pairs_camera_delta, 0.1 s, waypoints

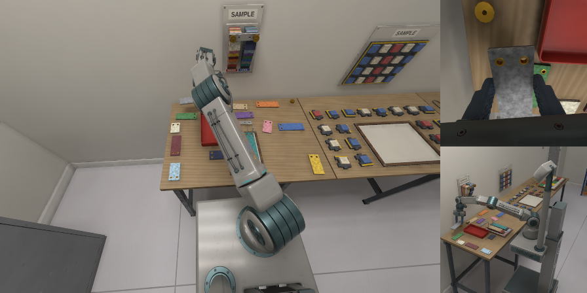R -115 -274 905, -22 58 78, 23 81 -54, 47. Base. Head -5 56. Camera 695, 0 -56 -83

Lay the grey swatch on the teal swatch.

position x=+47 y=+32 z=-69 rotation rx=-0.4 ry=-8.7 rz=-11.0 grip=-10 | base forward=+1 left=+0 turn_left=+0.0 | head pan=-0.2 tilt=+0.0
